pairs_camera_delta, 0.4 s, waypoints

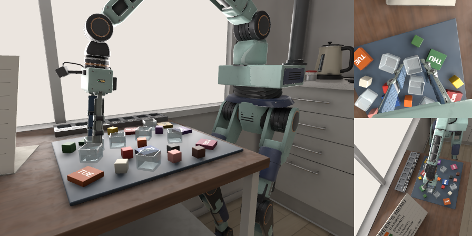R -229 48 601, -9 98 17, -56 -19 81, 43. Base. Camera 235, 0 -97 -23

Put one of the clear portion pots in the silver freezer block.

position x=-1 y=-18 z=-4 grip=-10 | base forward=+0 left=+0 turn_left=+0.0
